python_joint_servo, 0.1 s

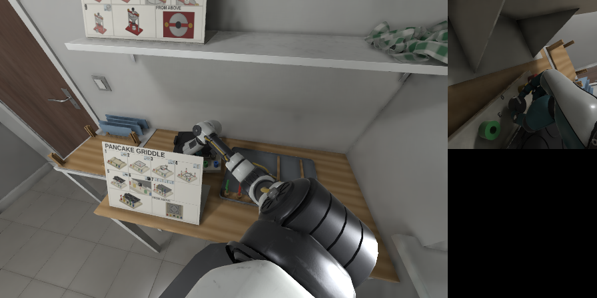R joints 22 31 82 58 -80 -67, 514 -362 919, 16 -9 -98, 48 88 0, 15, tips 17 26 124, 17 69 125, 6 45 63, -10 43 56, -22 42 51. Torso joints 452. Base. Head -49 46. Camera 45 -66 1556, 46 -52 -72, -75 -66 0
arm.servo_j([0.379, 0.533, 1.439, 1.019, -1.404, -1.173])
arm.gripper.move(0.015)
arm.move_thumb(0.017, 0.026, 0.124)
arm.move_index(0.017, 0.069, 0.125)
arm.move_middle(0.006, 0.045, 0.063)
arm.move_ring(-0.010, 0.043, 0.056)
arm.move_little(-0.022, 0.042, 0.051)
torso.move(0.452)
base.move(0.000, 0.000, 0.000)
head.move(-0.850, 0.800)

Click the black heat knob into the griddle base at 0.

arm.servo_j([0.384, 0.534, 1.433, 1.025, -1.409, -1.183])
arm.gripper.move(0.000)
arm.move_thumb(0.019, 0.054, 0.115)
arm.move_index(0.019, 0.041, 0.115)
arm.move_ring(-0.010, 0.042, 0.056)
